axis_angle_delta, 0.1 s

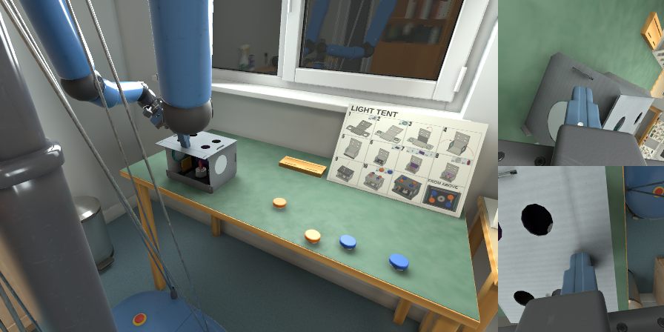R 363 105 164, 15 1 -99, -99 -1 -15, 0. L 486 250 129, 25 -66 -71, 25 -66 71, 0. Base. Camera -240 -523 528, 75 47 -47, 53 -84 2

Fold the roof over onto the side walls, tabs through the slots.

right position: 0.0 -0.1 -0.6; rotation: 0.46 0.89 -0.01 0.4
left position: 0.0 0.0 0.0
base: 0.0 0.0 0.0
